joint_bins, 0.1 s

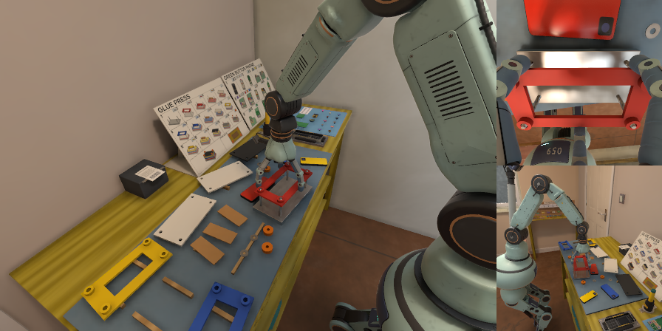R joints 23 20 114 6 37 102, 391 -169 93, 1 0 -100, -63 -77 0, 131, tips 0 -71 148, 62 37 148, -66 39 147. Torso joints 243. Base. Camera 160 396 575, 43 -70 -58, -87 -49 -5

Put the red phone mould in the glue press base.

128 129 128 128 127 128 207 128 128 128 128 128 128 128 128 128 128 128 128 128
